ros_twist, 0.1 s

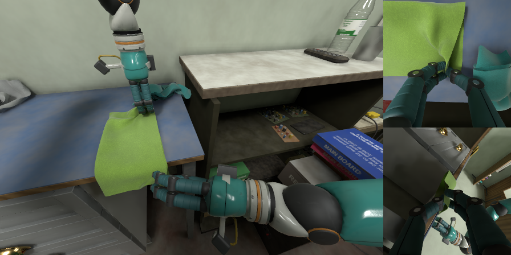R 322 57 814, 24 96 -10, -65 24 72, 0, tips 0 -5 146, 12 3 147, -12 3 147. L 528 128 848, 1 0 -100, 97 24 1, 0, tips 0 4 146, 12 -8 147, -12 -7 148. Base. Head 0 40. Camera 193 0 1054, 77 0 -64, 0 -100 0

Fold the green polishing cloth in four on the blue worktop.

right_twist: {linear: {x: 0.000, y: 0.000, z: 0.000}, angular: {x: 0.00, y: 0.00, z: 0.00}}
right_gripper: {position: 0.000}
right_thumb: {thumb_x: 0.000, thumb_y: -0.114, thumb_z: 0.044}
right_index: {index_x: 0.000, index_y: 0.105, index_z: 0.035}
right_middle: {middle_x: 0.000, middle_y: 0.103, middle_z: 0.031}
left_twist: {linear: {x: 0.000, y: 0.000, z: 0.000}, angular: {x: 0.00, y: 0.00, z: 0.00}}
left_gripper: {position: 0.000}
left_thumb: {thumb_x: 0.000, thumb_y: 0.115, thumb_z: 0.045}
left_index: {index_x: 0.000, index_y: -0.091, index_z: 0.026}
left_middle: {middle_x: 0.000, middle_y: -0.100, middle_z: 0.030}
cmd_vel: {linear: {x: 0.000, y: 0.000}, angular: {z: 0.00}}
head: {pan: 0.00, tilt: 0.00}
